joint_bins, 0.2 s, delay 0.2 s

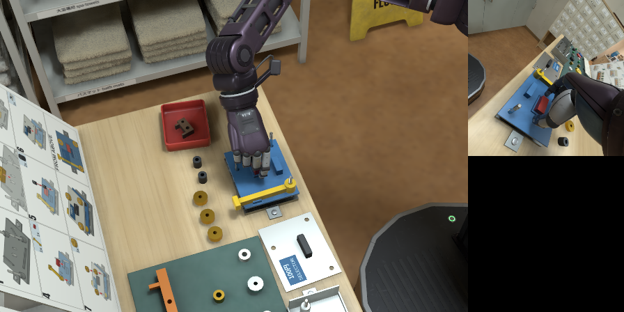R joints 97 47 -101 89 125 -60 -57, 507 -128 894, 0 0 -100, 4 100 0, 28, tips 12 12 104, 12 67 105, 5 37 60, -9 34 51, -18 33 47. Torso joints 568. Base. Camera 766 552 1923, -18 -56 -81, -94 34 -3

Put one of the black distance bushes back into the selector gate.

138 129 126 126 128 128 143 91 128 128 128 128 128 128 128 128 128 128 128 128 128 128 128 128 128 128 128
